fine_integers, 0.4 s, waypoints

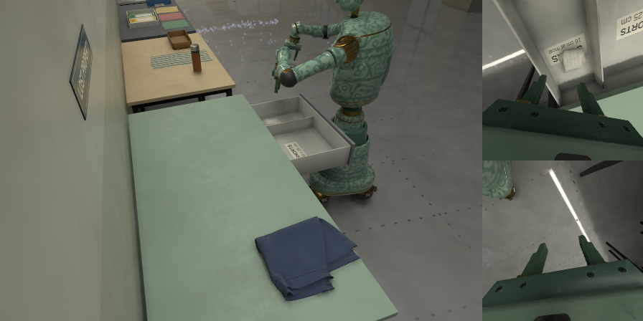R 478 -212 929, 20 -6 -98, 92 36 16, 61. L 438 193 891, 8 15 -98, -13 98 14, 61. Base. Camera -85 1933 1791, 32 -71 -63, -92 -39 -3
47824,-21156,92917,16745,24213,968,6147,43764,19280,89071,-1930,30337,2243,6139,0,0,0

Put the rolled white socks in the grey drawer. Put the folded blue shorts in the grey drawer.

49219,-18544,92698,15509,24836,476,6147,43879,17582,90431,-8719,30286,-192,6139,9,-18,-1
